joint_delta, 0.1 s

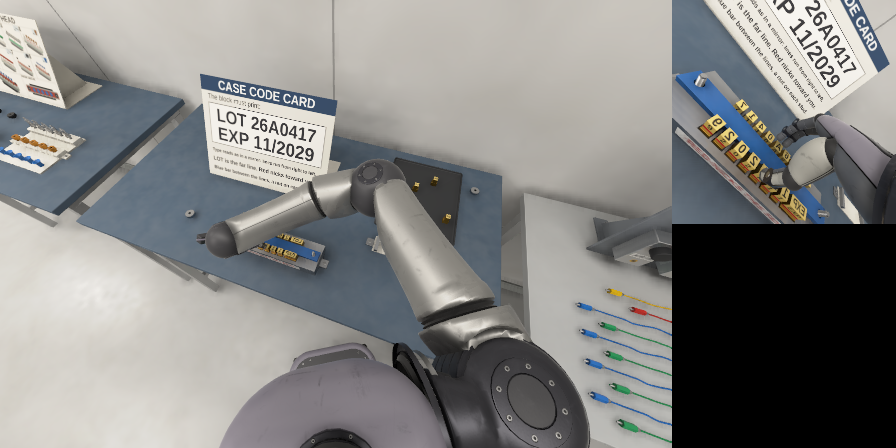R joints 89 -3 68 90 -122 -92 128, 458 111 64, 2 -3 -100, 87 -50 3, 42, tips 12 12 105, 20 67 105, 5 67 106, -8 33 55. Torso joints 839. Base. Head -10 59. Camera 118 -13 646, 51 -9 -86, -18 -98 0

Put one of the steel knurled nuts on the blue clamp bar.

R504501503504503497500500t500500500i500500500m500499500r500500500 B500500500
